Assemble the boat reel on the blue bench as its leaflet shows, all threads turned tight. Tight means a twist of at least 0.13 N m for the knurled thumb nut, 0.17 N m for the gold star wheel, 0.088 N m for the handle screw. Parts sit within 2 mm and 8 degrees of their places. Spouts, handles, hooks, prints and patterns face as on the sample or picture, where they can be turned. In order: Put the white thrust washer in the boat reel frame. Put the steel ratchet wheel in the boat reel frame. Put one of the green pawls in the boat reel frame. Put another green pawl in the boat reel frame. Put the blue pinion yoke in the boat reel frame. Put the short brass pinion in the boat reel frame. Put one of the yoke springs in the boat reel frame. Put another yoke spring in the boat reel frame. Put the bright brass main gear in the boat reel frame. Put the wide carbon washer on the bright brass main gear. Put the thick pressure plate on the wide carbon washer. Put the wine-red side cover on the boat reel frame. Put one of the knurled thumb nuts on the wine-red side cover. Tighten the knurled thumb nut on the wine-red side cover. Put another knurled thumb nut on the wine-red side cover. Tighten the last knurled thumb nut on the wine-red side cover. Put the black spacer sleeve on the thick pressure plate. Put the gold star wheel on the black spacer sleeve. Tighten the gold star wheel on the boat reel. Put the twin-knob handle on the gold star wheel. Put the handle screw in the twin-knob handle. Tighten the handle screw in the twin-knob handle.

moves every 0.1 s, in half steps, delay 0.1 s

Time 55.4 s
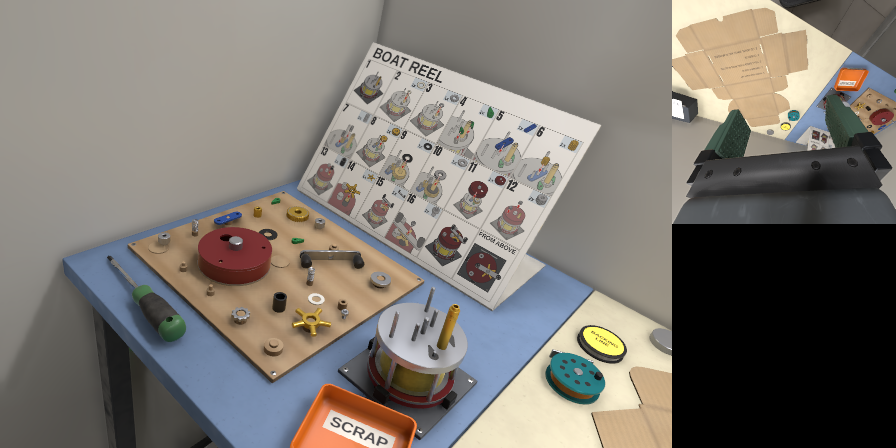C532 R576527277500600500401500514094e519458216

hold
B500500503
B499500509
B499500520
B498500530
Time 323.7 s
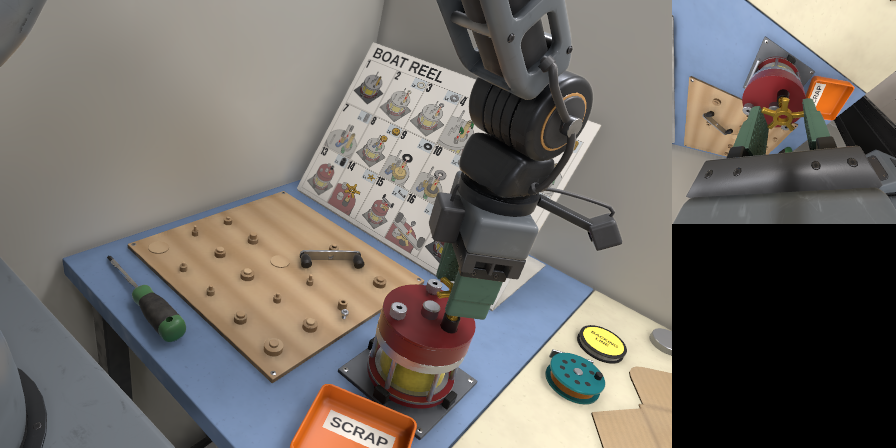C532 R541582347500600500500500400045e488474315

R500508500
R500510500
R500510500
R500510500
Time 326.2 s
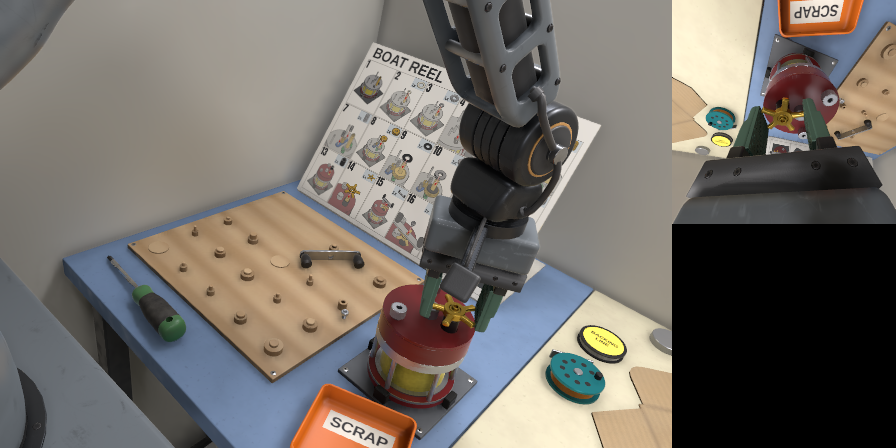C532 R541587348500600500405500532045e490476317

R500502502500604500500
R500502502500604500500
R500502500500604500500
R500502500500604500500
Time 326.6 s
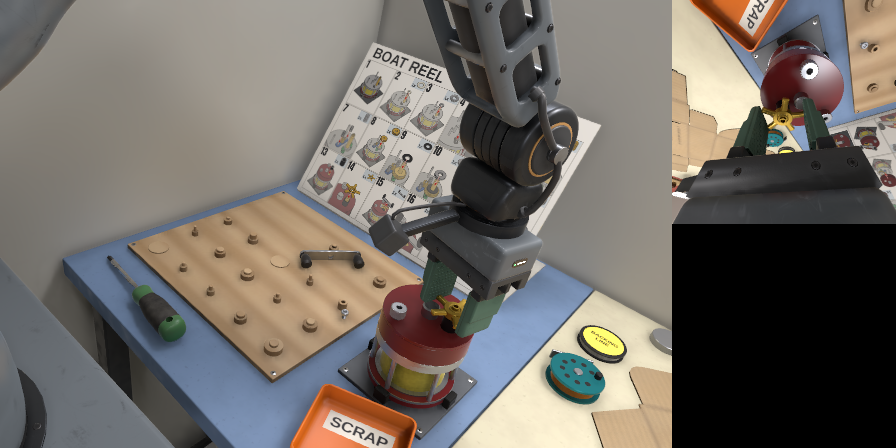C532 R541587348500600500456500590045e490477317

R500502500500604500500
R500502500500604500500
R500502500500604500500
R500502500500604500500
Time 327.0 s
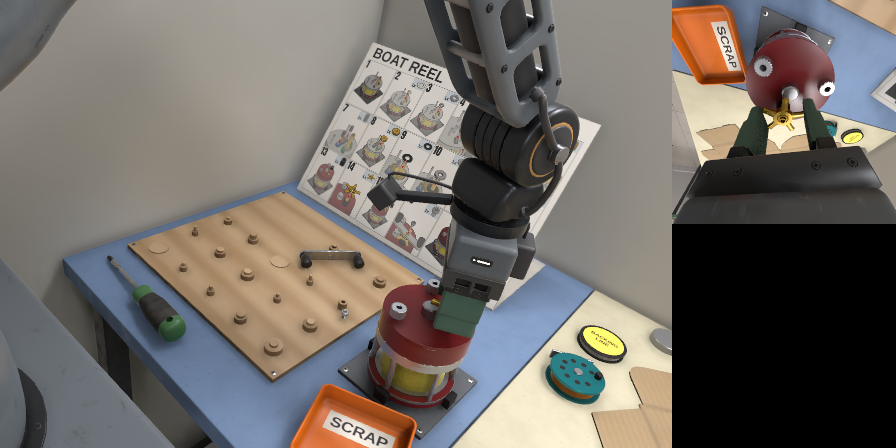C532 R541588348500600500533500594045e490477317

R500502500500604500500
R500502500500604500500
R500502500500604500500
R500502500500604500500
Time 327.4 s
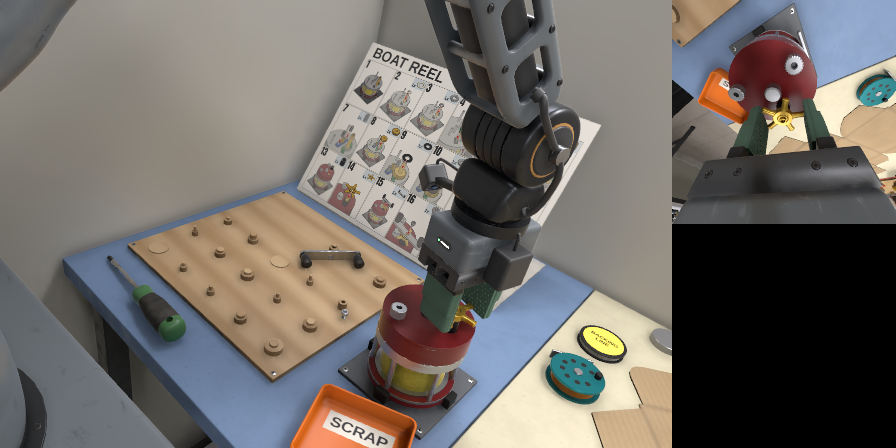C532 R542588348500600500590500543045e490477317

R500502500500604500500
R500502500500604500500
R500502500500604500500
R498502500500596500500
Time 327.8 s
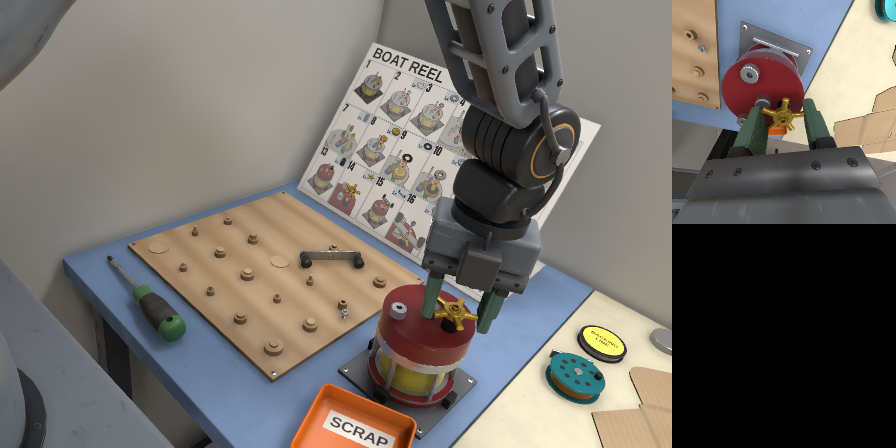C532 R541588347500600500594500466045e491477317

R500502500500560500500
R500502500500522500500
hold
hold
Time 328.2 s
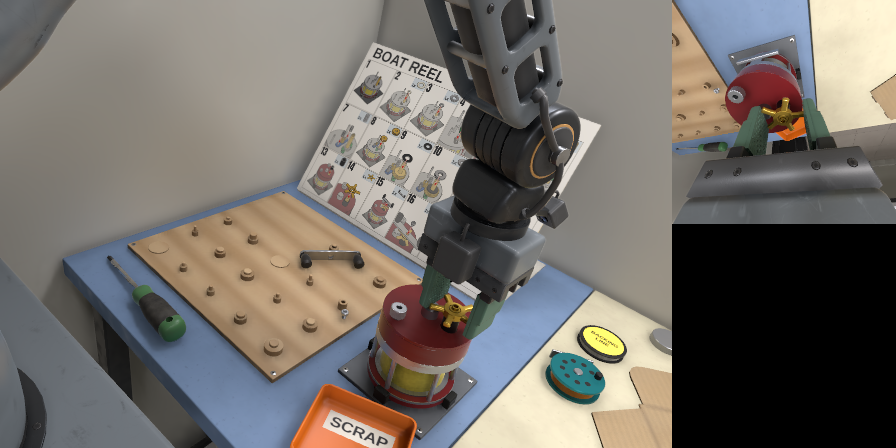C532 R541588347500600500569500427045e490477317

R500502500500498502511
hold
R500502500500500500500
hold
hold
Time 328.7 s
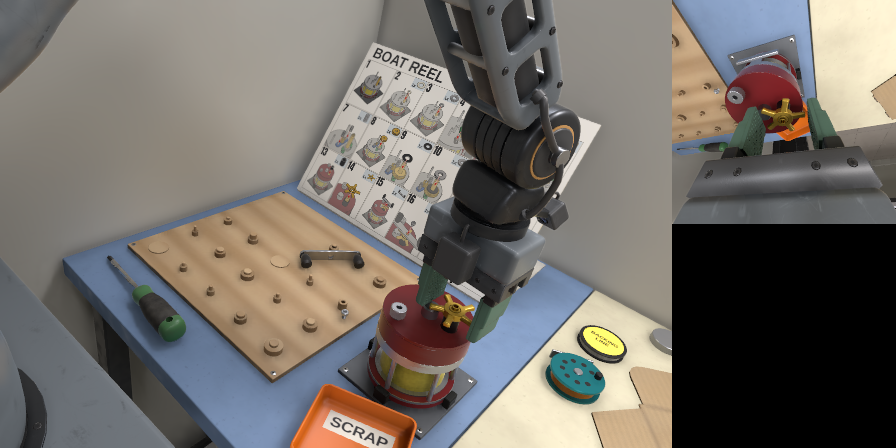C532 R541588347500600500569500427054e491477317

hold
R500500500500492500500
R500500500500454500500
R500500502500414500500
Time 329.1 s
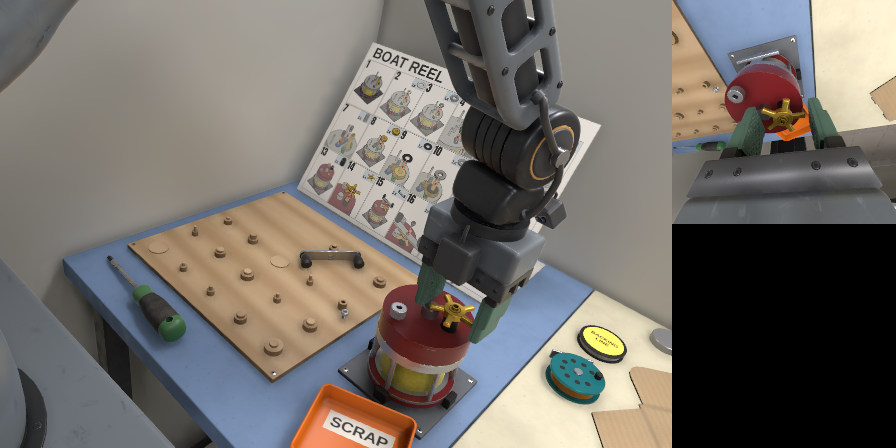C532 R541588347500600500570500429056e491477317

R500498502500398500500
R500498502500394500500
R500500500500394500500
R500500500500394502500
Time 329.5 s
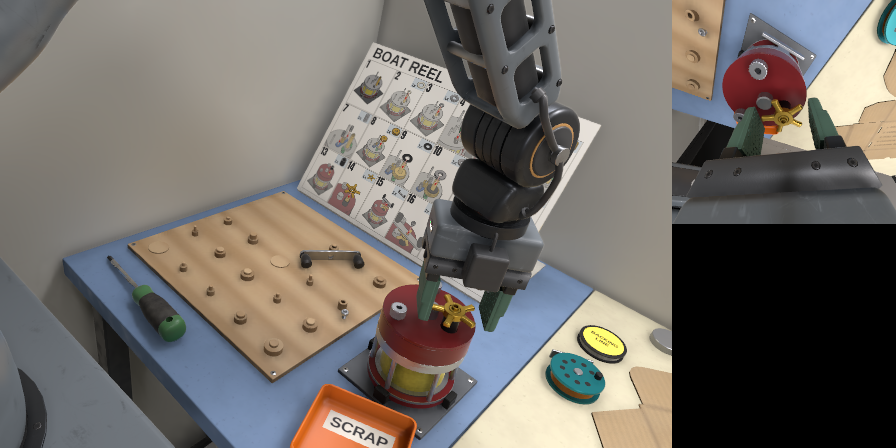C532 R541588348500600500600500502056e491477317

R500500500500394502500
R500500500500394500500
R498500500500394500500
R498500500500394500500
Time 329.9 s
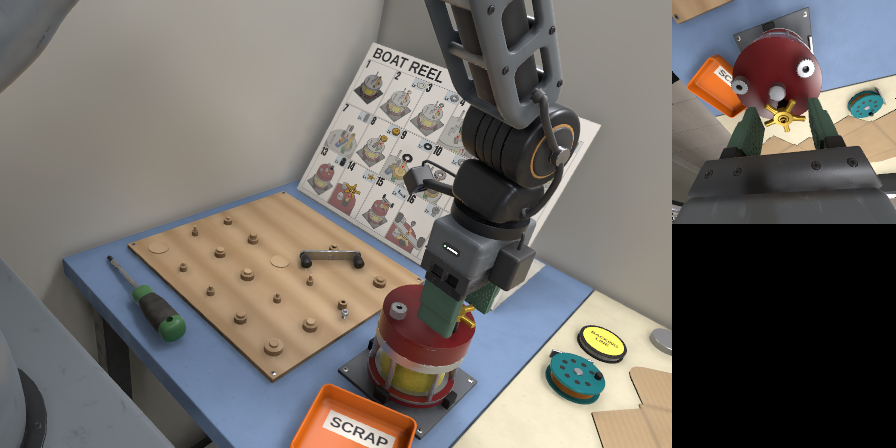C532 R541588348500600499567501574056e491477317

R500500500500394500500
R500500500500394502500
R500500500500394502500
R500500500502394500500
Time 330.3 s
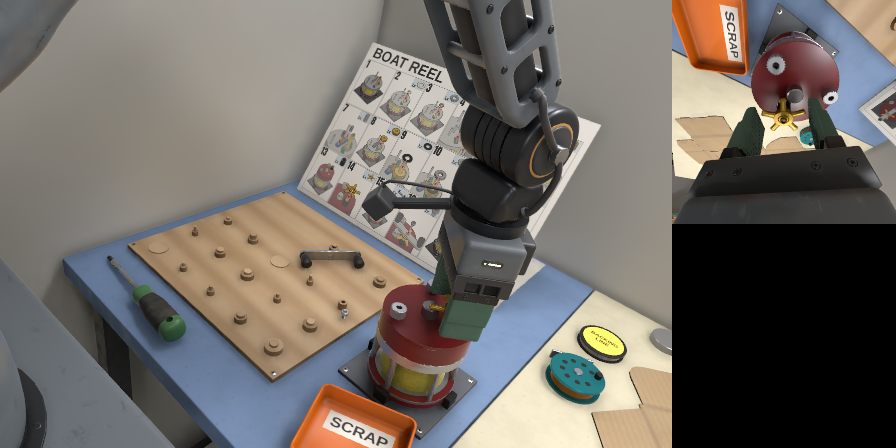C532 R541588348499600499493501600056e491477317

R500500500502394500500
R500500500500392500500
R502500500500394500500
R500500500500394500500
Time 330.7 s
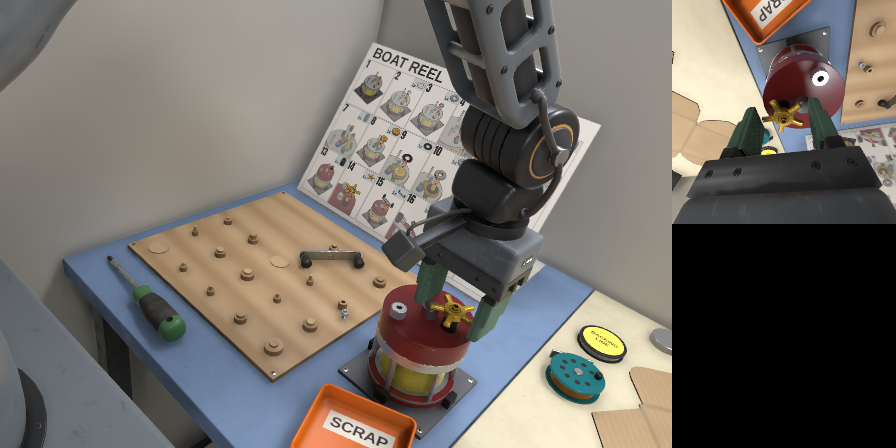C532 R541588348500600500430500571056e491477317

R500500500500394500500
R500500500500394500500
R500500500500394500500
R500500500500394500500
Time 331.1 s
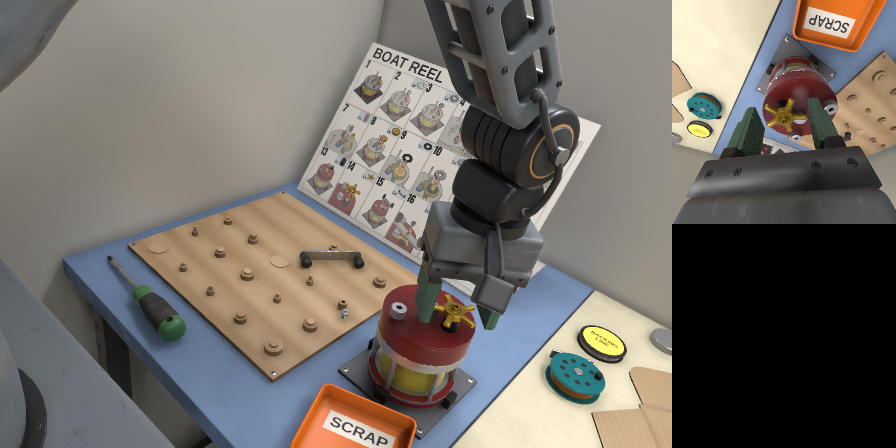C532 R541588348500600500401500489056e491477317

R500500500500394500500
R500500502500394500500
R500500502500394500500
R500500500500394500500
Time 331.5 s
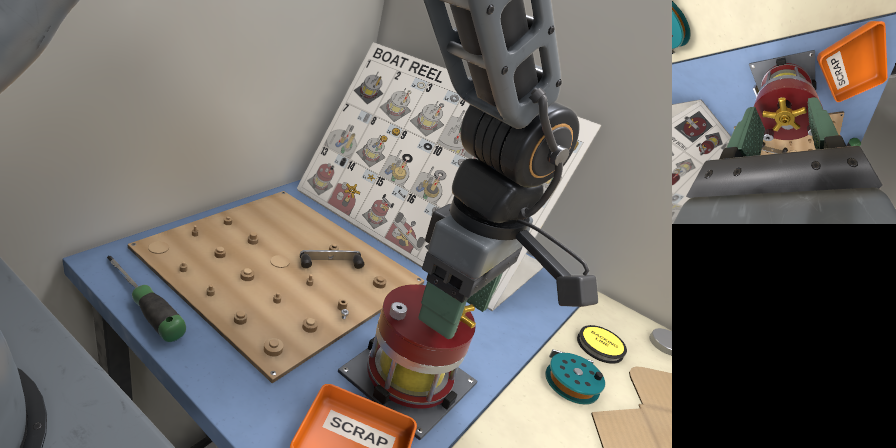C532 R541588348500600500439500420056e491477317

R498500500500394500500
R498498500500400500500
R500498500500438502500
R500500500500478502500
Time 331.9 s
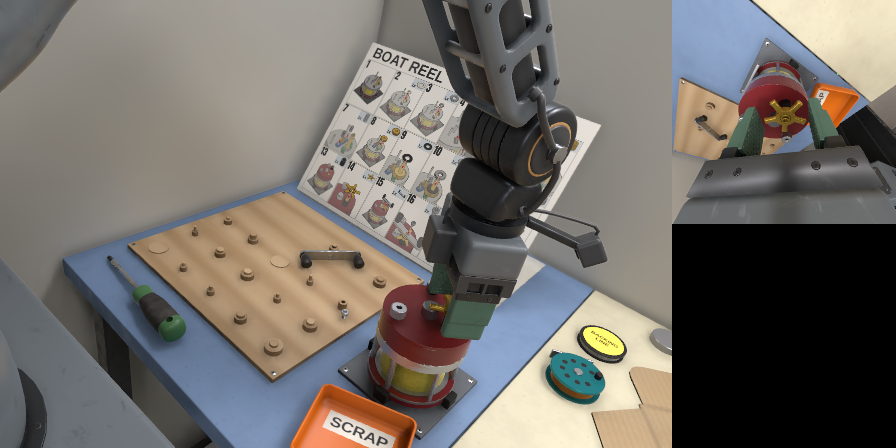C532 R541588348500600499510499400056e490477317

hold
R500500500500502500483
hold
hold
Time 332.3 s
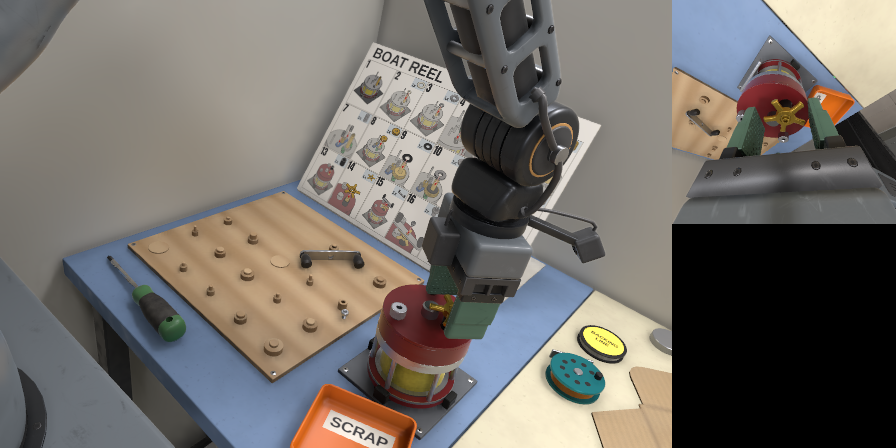C532 R541588348499600499513500401056e491477317

hold
hold
hold
R500500500500506500500
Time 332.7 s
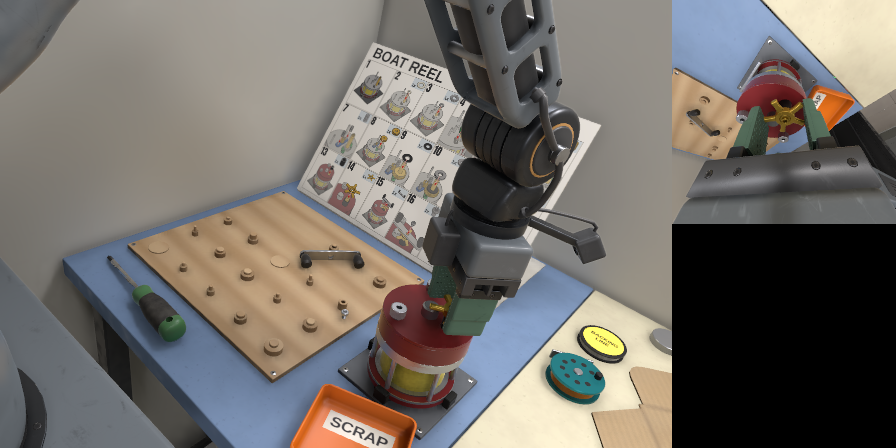C532 R541588348499600499513500401045e491477317

R500500500500544498500
R500500500500586498500
R500500500500602500500
R500500500500606500500
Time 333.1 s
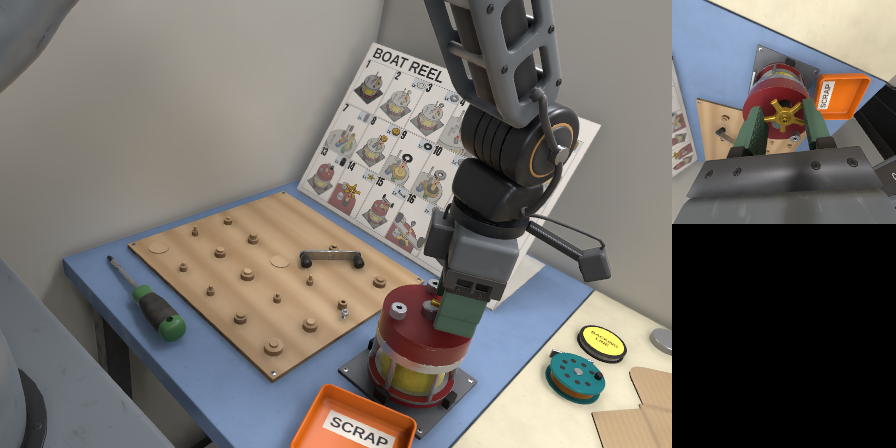C532 R541588348500600500470499405045e490477317

R500500500500606500500
R500500500500606500500
R500500500500606500500
R500500500500606500500
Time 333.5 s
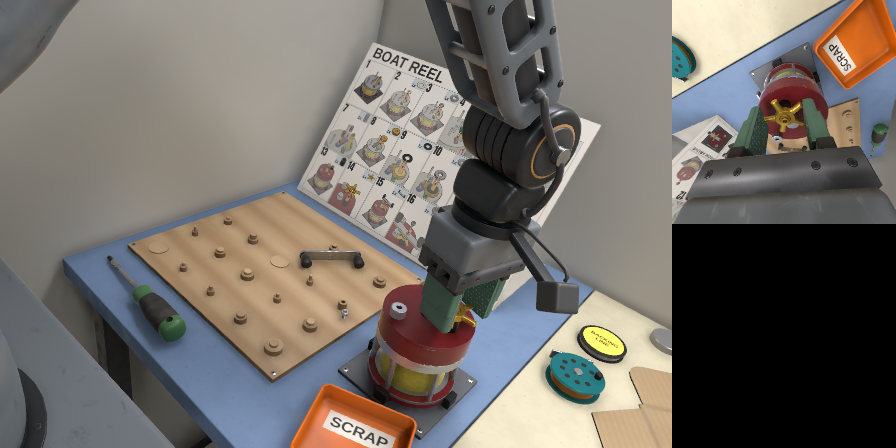C532 R541588348500600500410500455045e491477317

R500500500498606500500
R500500498498606500500
R500500498500606500500
R500500500500606500500
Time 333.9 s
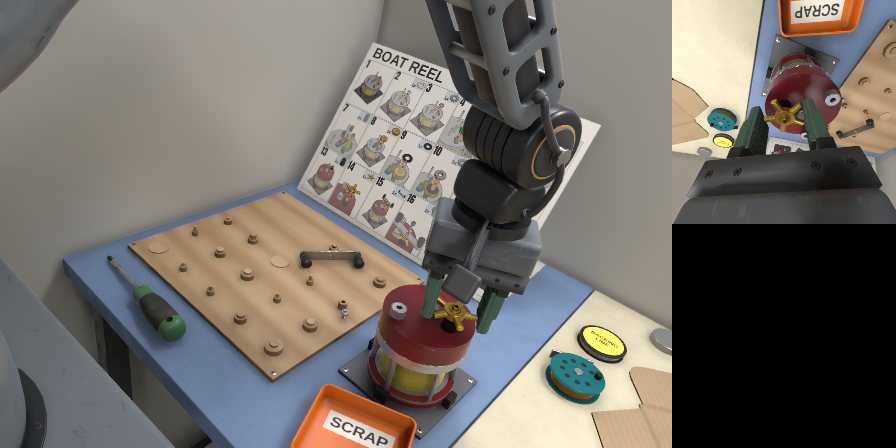C532 R542588347500600500406500534045e491477317

R498500500498606500500
R498500500498606500500
R498500500498606500500
R498500500498606500500
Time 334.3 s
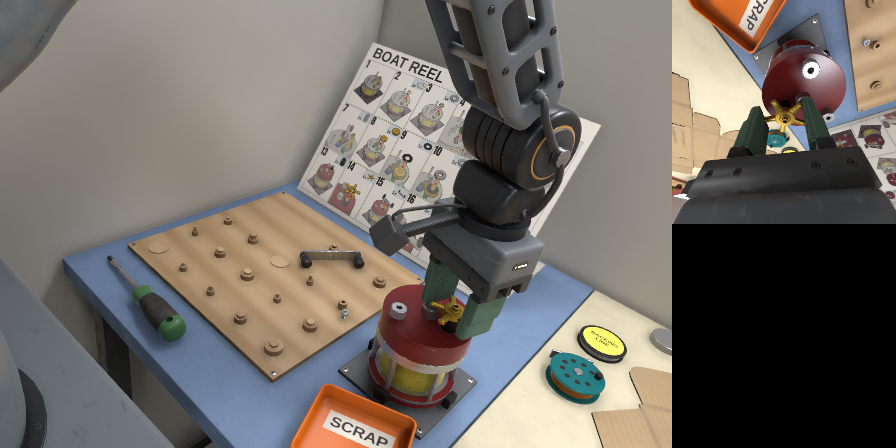C532 R541588347500600500459500591045e491477317

R498500500498606500500
R498500500498606500500
R498500500498606500500
R498500500498606500500
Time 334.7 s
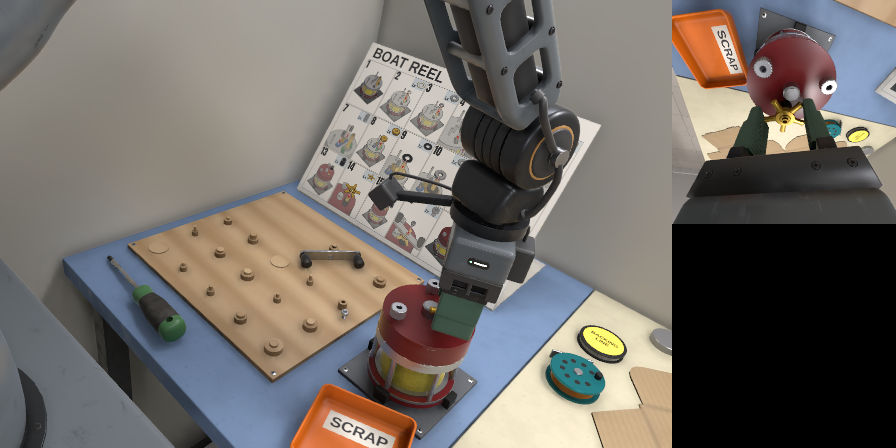C532 R541588347500600500538500593045e490477316

R498500502498606500500
R498500502498606500500
R498500502498606500500
R498500502498608502500
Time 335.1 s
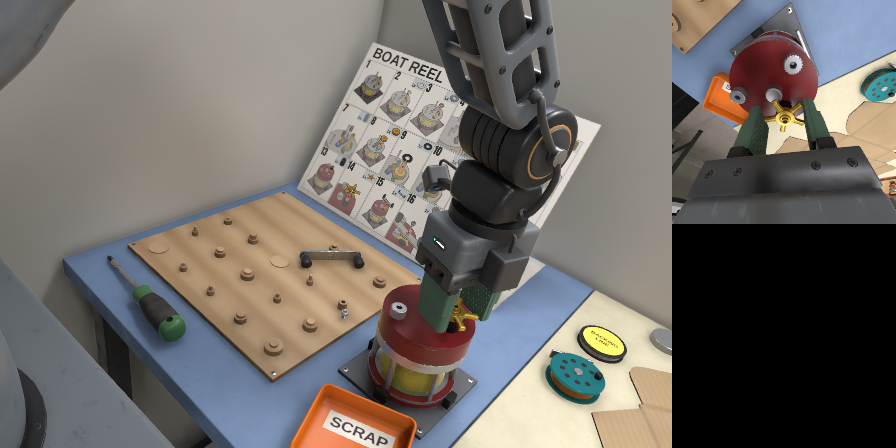C532 R541588347500600500593500537045e490476317

R500500502500606502500
R500500502500606500500
R500500502500606500500
R500500502500600502500
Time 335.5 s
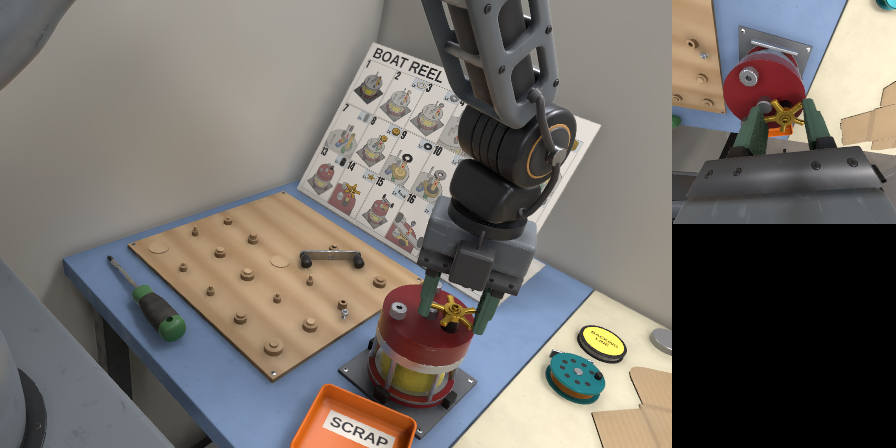C532 R541588348500600500595500468045e490477317

R500500502500562502500
hold
hold
R500500500500500500500
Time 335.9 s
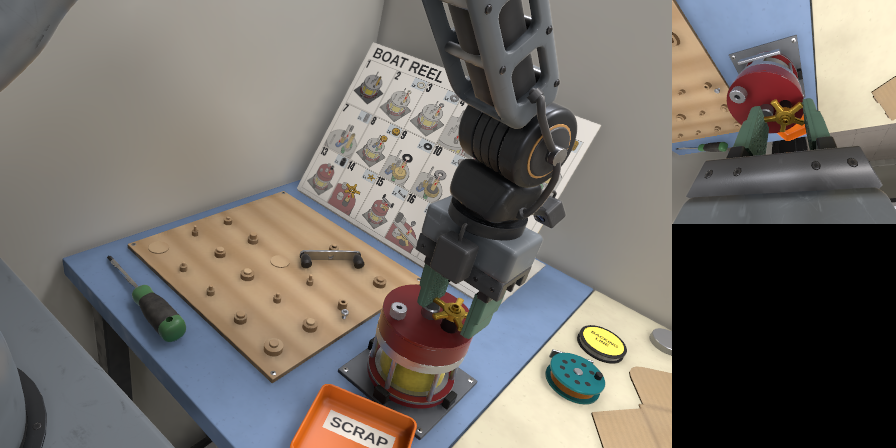C532 R541588348500600500569500428045e490477317

hold
hold
R500500500500500500511
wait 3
R500500500500492502500
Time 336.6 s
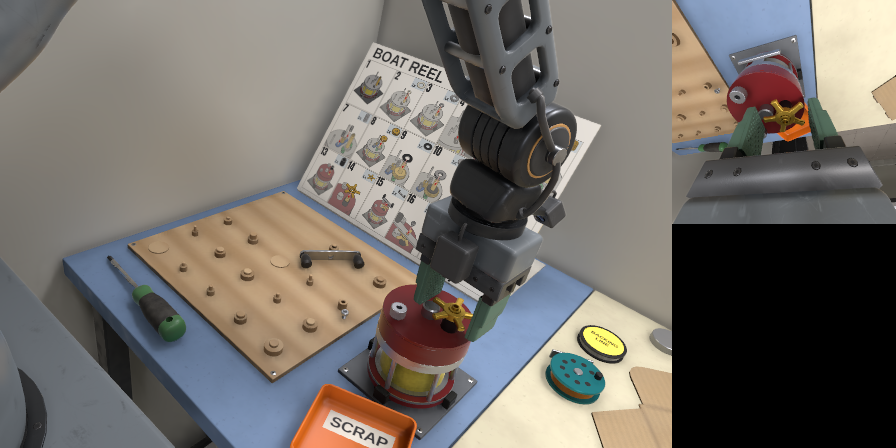C532 R541588348500600500569500428056e490477317

R500500500500456502500
R500500500500416500500
R500500498500396500500
R500500498500394500500
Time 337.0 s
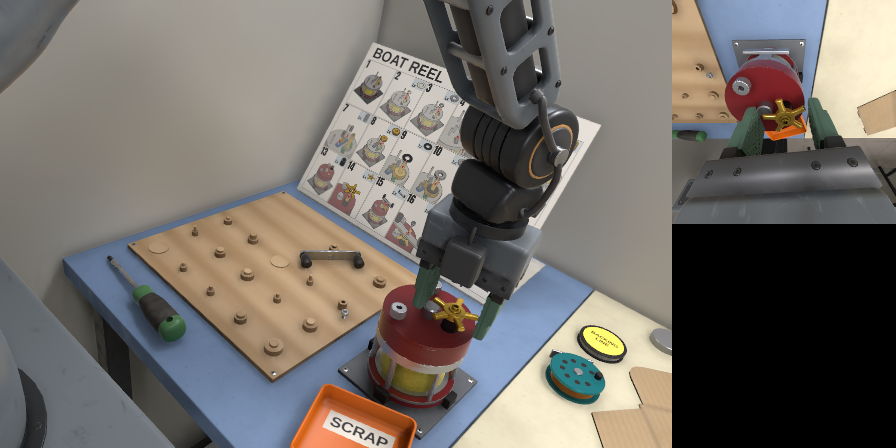C532 R541588348500600500589500454056e491477317

R500500500500394500500
R500500500502394500500
R500500500500394500500
R502500500500394500500
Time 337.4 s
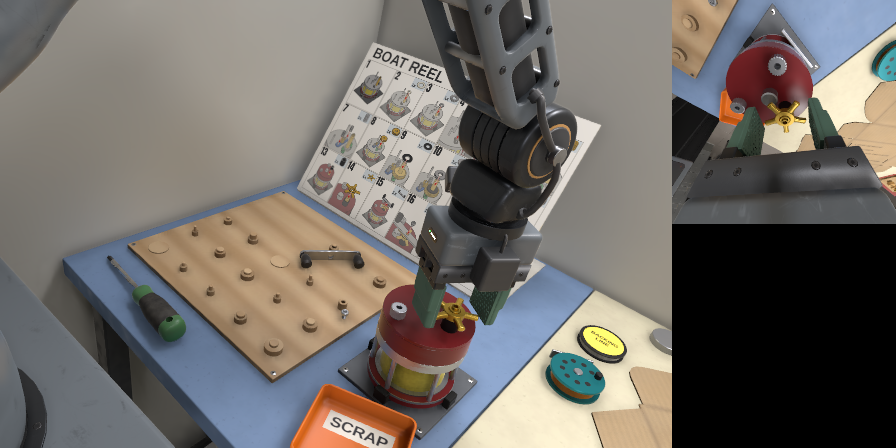C532 R541588348500600500595500533056e490477317

R502500500500394502500
R500500500500394502500
R500500500500394500500
R500500500500394500500
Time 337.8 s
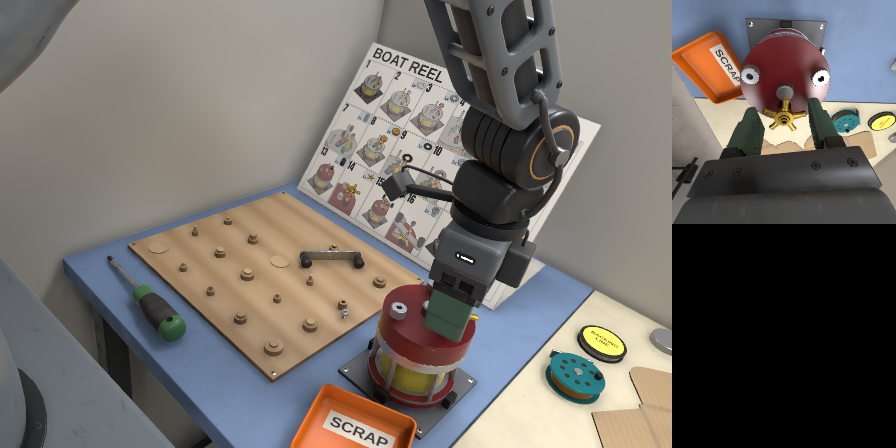C532 R541588347500600500551501586056e491477317

R500500500500394500500
R500500500500394500500
R500498500500392500500
R500498500500392500500
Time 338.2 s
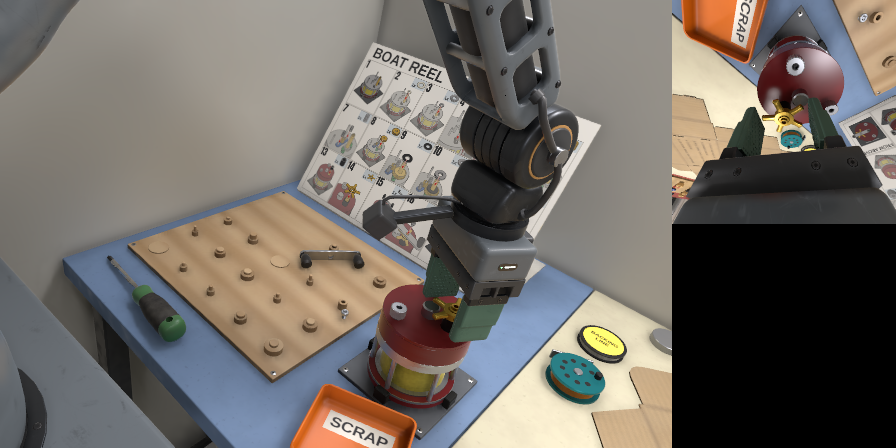C532 R541588347500600499464501593056e491477317

R500500500500394502500
R500500500500394502500
R500500500500394500500
R498500500502394500500
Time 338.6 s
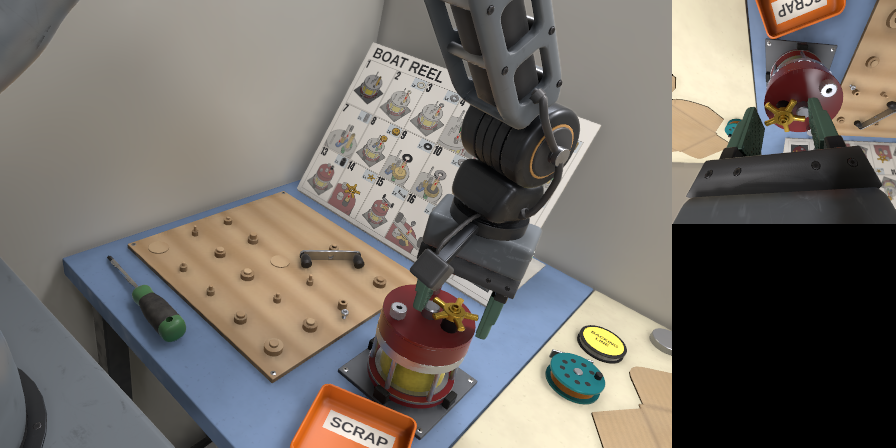C532 R541588348499600500407500537056e491477317

R498500500500394500500
R500500498500394500500
R500500500500394500500
R500500500500394500500
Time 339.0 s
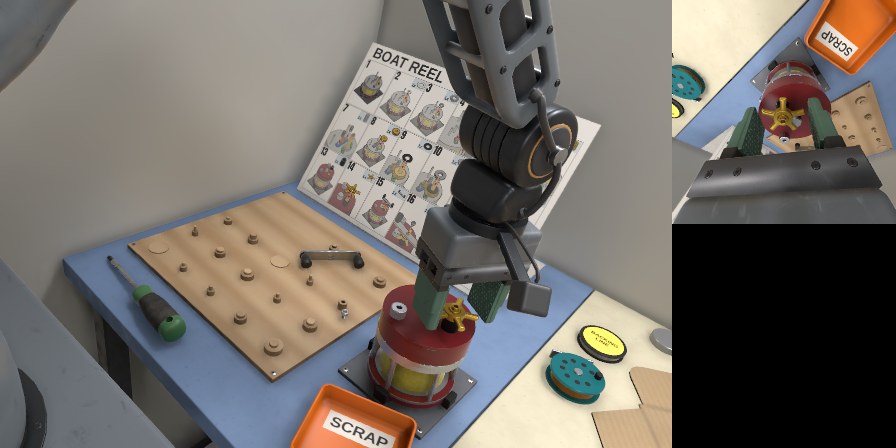C532 R541588347500600500409500459056e490477317

R502500500500394500500
R502500498500394500500
R502500498500394500500
R500500500500402502500
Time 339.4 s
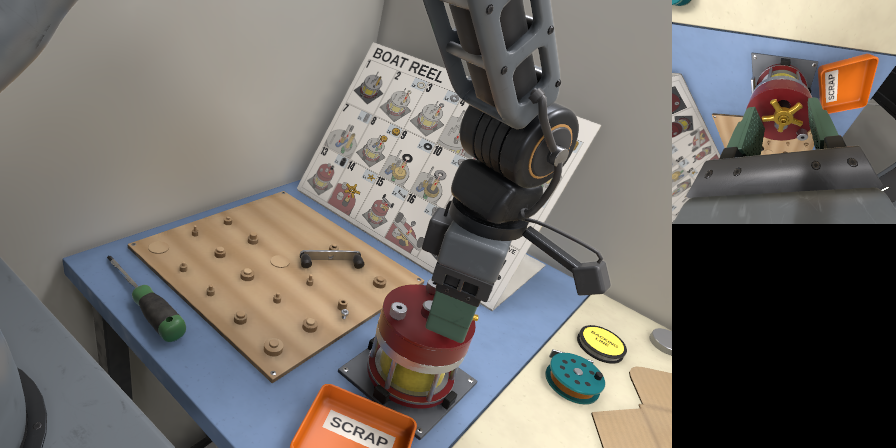C532 R541588347500600499467499406056e490477317

R500500500500438502500
hold
hold
R500500500500500500497
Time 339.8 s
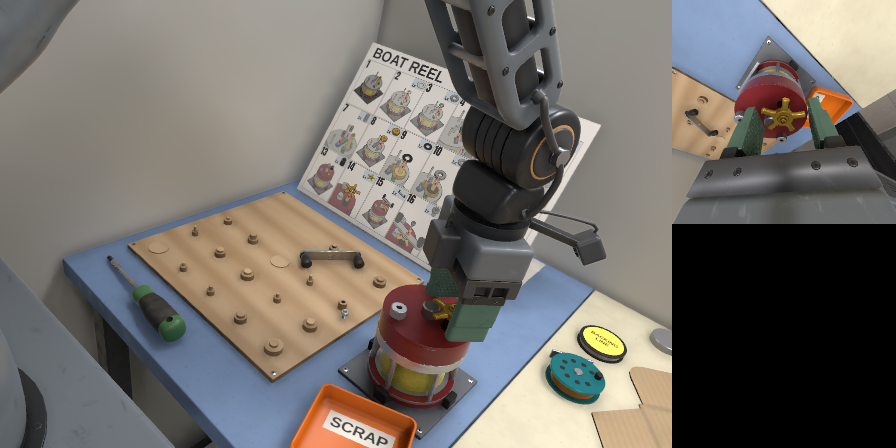C532 R541588347499600499514499401056e491477317

hold
hold
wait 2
R500500500500500500497
hold
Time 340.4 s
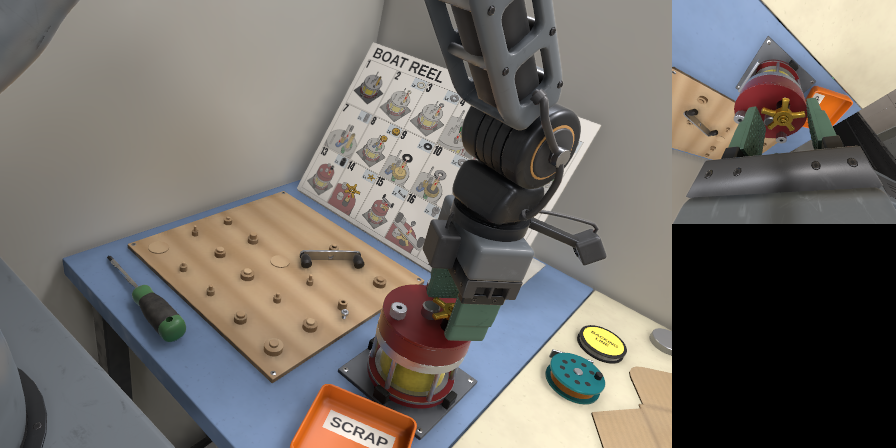C532 R541588347499600499514499401053e491477317

R500500500500500500497
hold
R500498500500500500497
hold
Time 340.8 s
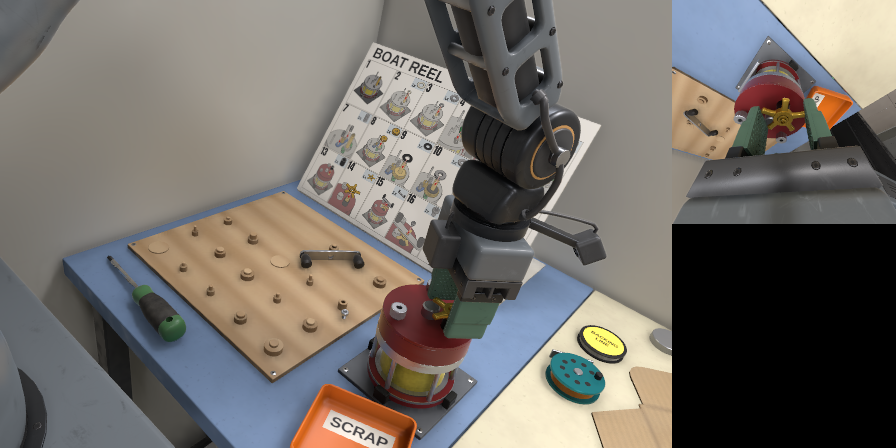C532 R541588347499600499514499401047e491477317

hold
R500498500502508500497
R500500500500546500500
R500500500500586500500
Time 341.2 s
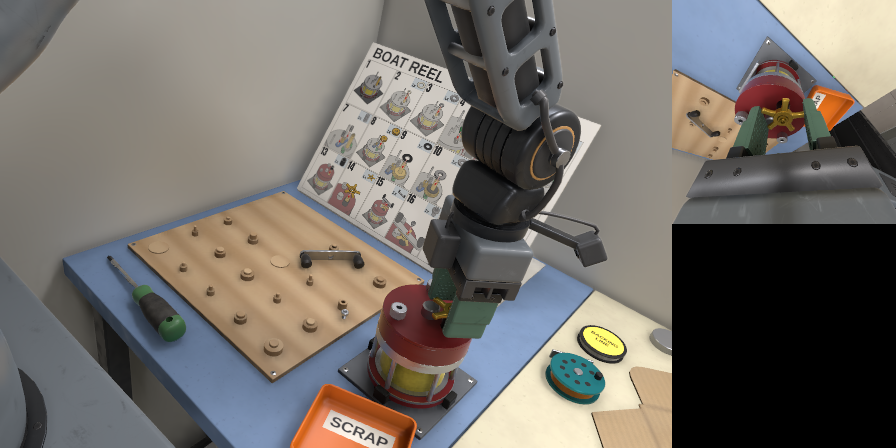C532 R541588347499600500507500400045e491477317

R498500500500602498500
R498500500500606498500
R498500500500606500500
R498500500500606500500
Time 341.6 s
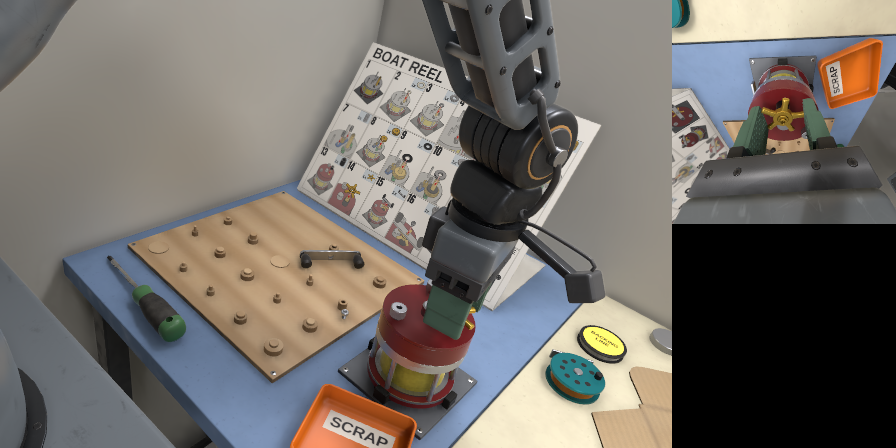C532 R541588347500600500436500423045e490477317

R500500502500606500500
R500500502500606500500
R500500502500606500500
R500500502500606500500
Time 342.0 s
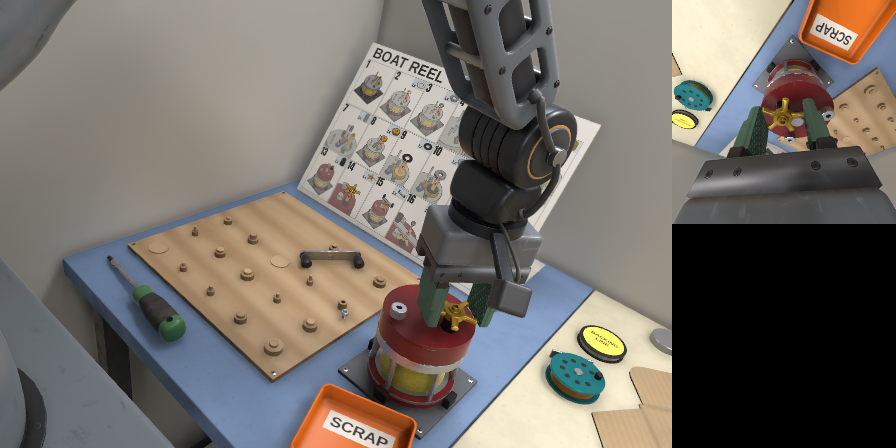C532 R541588348500600500400500493045e490477317

R500500502500606500500
R500500502500606500500
R500500500500608500500
R500500500500608500500
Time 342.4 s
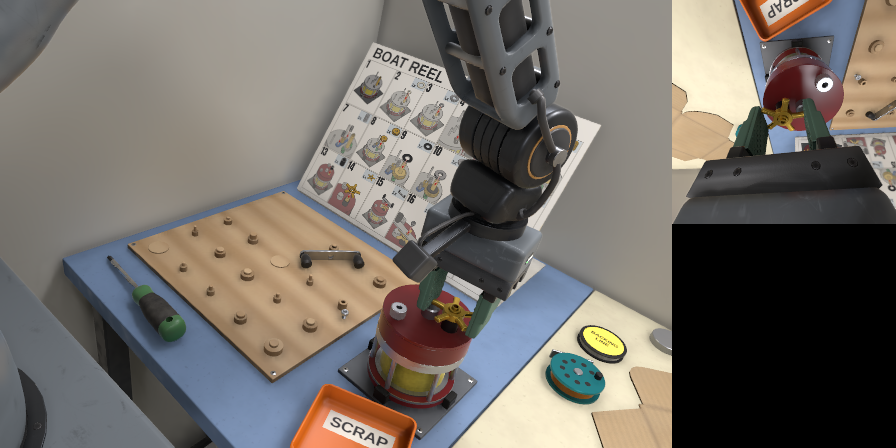C532 R541588348500600500426500568045e491477317

R500500500500606500500
R500500500500606500500
R500500500500606500500
R500500500498606500500
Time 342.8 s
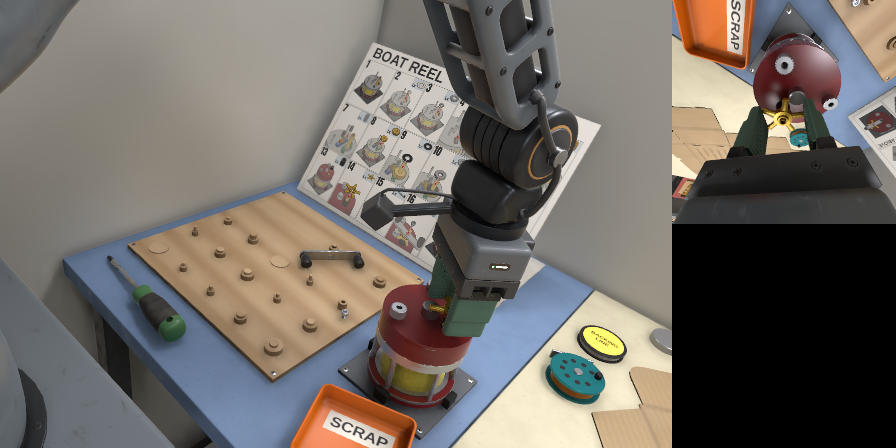C532 R541588348500600500498500600045e491477317

R500500500500606500500
R500498500500606500500
R500498500500606500500
R500498500500606500500
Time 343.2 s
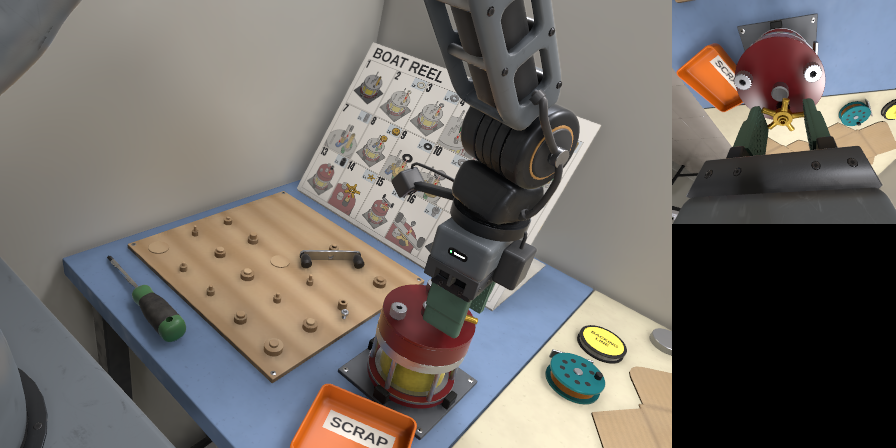C532 R541588348500600500571500571045e491477317

R500500500500606500500
R500500500500606500500
R500498500500606500500
R500498500500606500500
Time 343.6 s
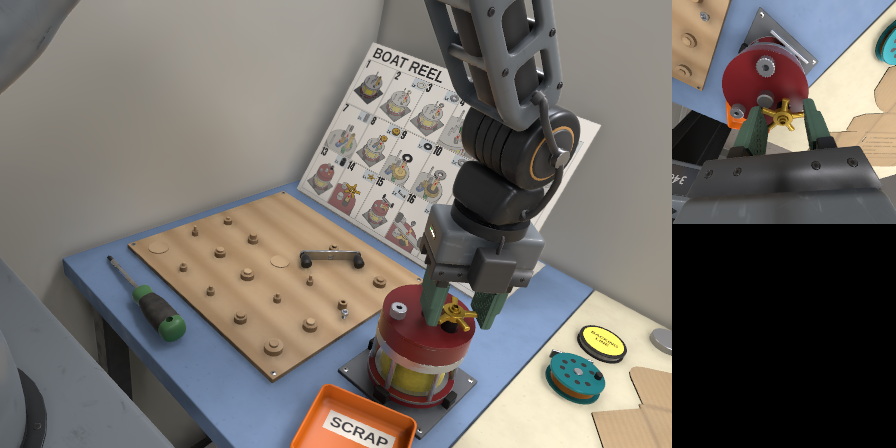C532 R542588347500600500600500498045e491477317

R500498500500606500500
R500500500500486500500
R502500500500442500497
hold
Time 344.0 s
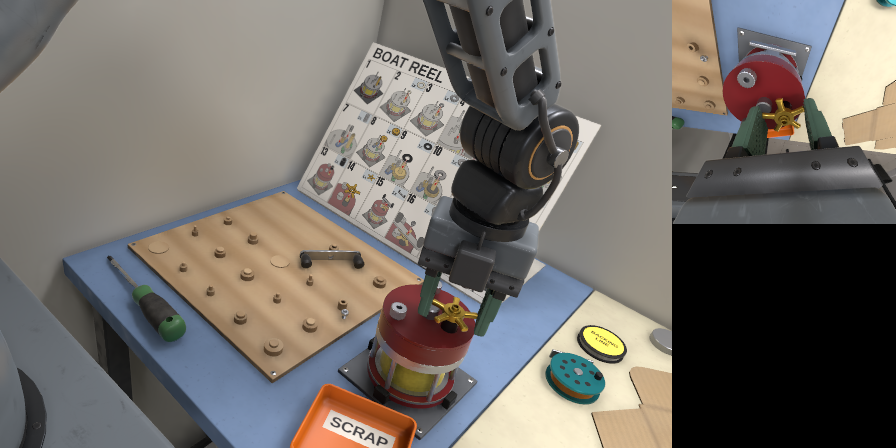C532 R541588348500600500596500473047e491477317

R502500500500500500497
hold
R502500500500500500510
R502500500500500500509
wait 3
